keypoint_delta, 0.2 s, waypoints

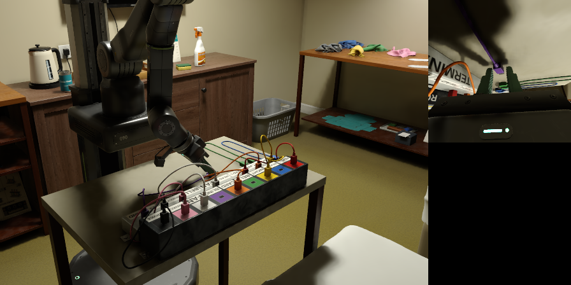R -19 543 1108, 54 79 30, -51 2 86, 26. Base. Camera 566, 0 38 93, 100 0 0

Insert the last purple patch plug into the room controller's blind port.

R495516479519473536504471536 B500500500
